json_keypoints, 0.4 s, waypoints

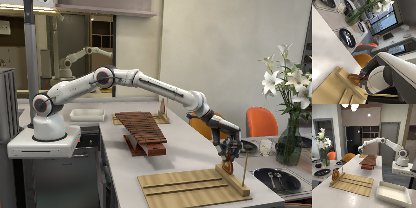R 899 -313 105, 11 -39 -91, 99 16 5, 3, tips 21 52 176, 34 76 178, 9 77 177, -14 57 92, -31 56 83. Base. Camera 444 -1320 589, 12 96 -24, 99 -11 5
{"arm": {"points": [885.1, -265.9, 214.1, 887.7, -315.1, 104.1, 909.9, -311.4, 105.3], "thumb": [21.4, 52.3, 176.2], "index": [33.8, 75.8, 177.9], "middle": [8.6, 76.6, 177.4], "ring": [-14.2, 57.1, 91.7], "little": [-30.7, 56.1, 82.7]}, "base": [0.0, 0.0, 0.000]}

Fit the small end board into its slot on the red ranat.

{"arm": {"points": [885.0, -265.5, 231.6, 888.6, -314.4, 121.6, 908.3, -311.2, 122.6], "thumb": [24.3, 80.8, 165.4], "index": [30.4, 61.3, 172.5], "middle": [7.9, 65.5, 171.9], "ring": [-14.1, 57.5, 85.3], "little": [-29.3, 57.6, 77.3]}, "base": [0.0, -0.1, 0.000]}
